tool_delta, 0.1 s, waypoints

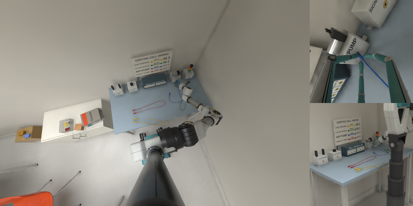R 278 1132 720, -20 62 76, 15 79 -60, 24, tips 0 -18 200, 16 9 200, -16 9 200. Base. Camera 1179, 0 93 36, 100 1 0

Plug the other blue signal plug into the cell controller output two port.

R490499470501499500500t500500500i501501500m500500500 B501499500
